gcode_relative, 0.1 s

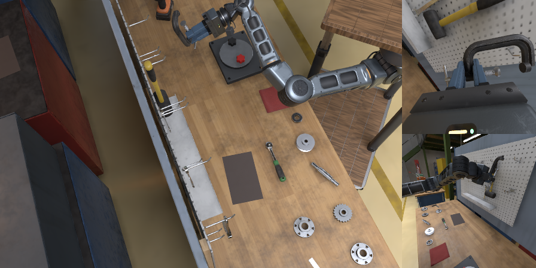R 548 -713 558, 71 -64 -28, 11 -29 95, 22. Camera 1337 -250 1795, -34 -20 -92, -41 91 -5

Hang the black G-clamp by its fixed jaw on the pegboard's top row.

G91 G1 X0.4 Y-1.3 Z1.2 A-0.7 B0.4 C0.3 S0.3
